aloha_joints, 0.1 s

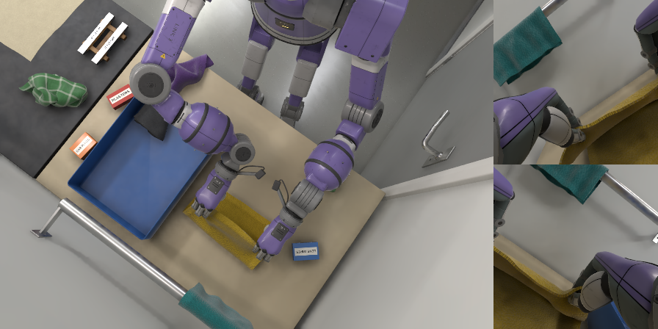R joints 94 13 -115 91 7 -88 119, 575 -24 80, 49 -13 -86, 83 -22 50, 0, tips 17 44 123, 18 56 126, 4 50 124, -12 48 122. L joints 37 19 -16 91 21 -36 2, 620 153 77, 48 -13 -87, -84 22 -50, 0, tips 18 -41 125, 22 -53 126, 4 -48 124, -12 -47 122. Torso joints 482. Base. Camera 576 99 1302, -14 -5 -99, -36 93 0
[0.651, 0.325, -0.285, 1.585, 0.361, -0.627, 0.041, 0.00, 0.018, -0.041, 0.125, 0.022, -0.053, 0.126, 0.004, -0.048, 0.124, -0.012, -0.047, 0.122, 1.640, 0.231, -2.013, 1.585, 0.126, -1.536, 2.082, 0.00, 0.017, 0.044, 0.123, 0.018, 0.056, 0.126, 0.004, 0.050, 0.124, -0.012, 0.048, 0.122, 0.482, 0.000, 0.000, 0.000]

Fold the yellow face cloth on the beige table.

[0.641, 0.329, -0.284, 1.604, 0.355, -0.659, 0.046, 0.01, 0.019, -0.074, 0.108, 0.019, -0.031, 0.116, 0.005, -0.041, 0.120, -0.012, -0.047, 0.122, 1.635, 0.242, -2.007, 1.594, 0.145, -1.522, 2.074, 0.00, 0.019, 0.070, 0.110, 0.020, 0.036, 0.117, 0.005, 0.045, 0.121, -0.012, 0.048, 0.122, 0.482, 0.000, 0.000, 0.000]
